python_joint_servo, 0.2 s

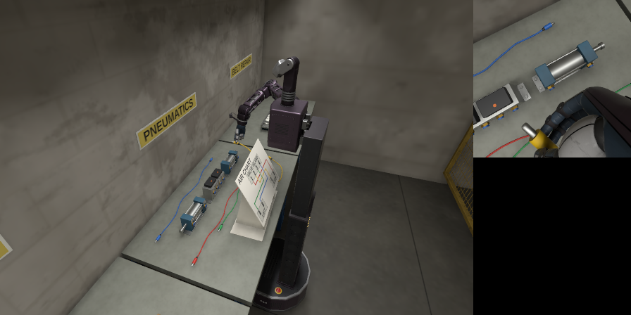R joints 92 59 -114 131 -106 59 -37, 367 -106 311, -16 73 -66, 37 -58 -72, 11, tips 13 27 105, 20 50 105, 6 50 105, -8 36 47, -18 35 43. Torso joints 935. Base. Camera -197 1148 1132, 34 -75 -56, -91 -41 0
arm.servo_j([1.607, 1.024, -1.981, 2.295, -1.857, 1.022, -0.642])
arm.gripper.move(0.011)
arm.move_thumb(0.013, 0.027, 0.105)
arm.move_index(0.020, 0.050, 0.105)
arm.move_middle(0.006, 0.050, 0.105)
arm.move_ring(-0.008, 0.036, 0.047)
arm.move_little(-0.018, 0.035, 0.043)
torso.move(0.935)
base.move(0.000, 0.000, 0.000)

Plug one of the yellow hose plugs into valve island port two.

arm.servo_j([1.522, 0.726, -1.992, 2.191, -1.927, 1.140, -0.348])
arm.gripper.move(0.000)
arm.move_thumb(0.014, 0.041, 0.100)
arm.move_index(0.019, 0.045, 0.103)
arm.move_middle(0.005, 0.041, 0.101)
arm.move_ring(-0.009, 0.036, 0.047)
